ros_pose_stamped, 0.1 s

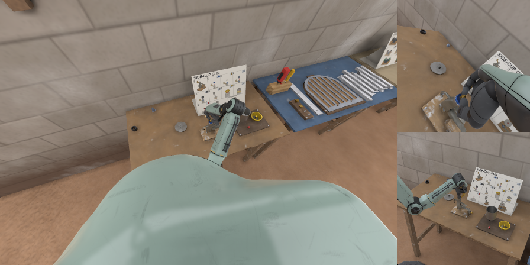R 519 -274 162, 0 0 -100, 96 27 0, 0, tips 21 41 129, 26 67 131, 8 54 85, -14 50 76. Base. Camera 91 -24 863, 46 -18 -87, -36 -93 0
pose: {position: {x: 0.5186, y: -0.2744, z: 0.1617}, orientation: {x: 0.602, y: 0.798, z: 0.001, w: 0.001}}
gripper: {position: 0.0003}
thumb: {thumb_x: 0.0211, thumb_y: 0.0412, thumb_z: 0.1286}
index: {index_x: 0.0260, index_y: 0.0672, index_z: 0.1312}
middle: {middle_x: 0.0083, middle_y: 0.0538, middle_z: 0.0850}
ring: {ring_x: -0.0135, ring_y: 0.0500, ring_z: 0.0763}
base: {forward: 0.0000, left: 0.0000, turn_left: 0.000}

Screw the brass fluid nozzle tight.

pose: {position: {x: 0.5188, y: -0.2737, z: 0.1610}, orientation: {x: 0.602, y: 0.798, z: 0.000, w: 0.001}}
gripper: {position: 0.0000}
thumb: {thumb_x: 0.0250, thumb_y: 0.0452, thumb_z: 0.1261}
index: {index_x: 0.0256, index_y: 0.0636, index_z: 0.1287}
middle: {middle_x: 0.0083, middle_y: 0.0538, middle_z: 0.0851}
ring: {ring_x: -0.0135, ring_y: 0.0500, ring_z: 0.0755}
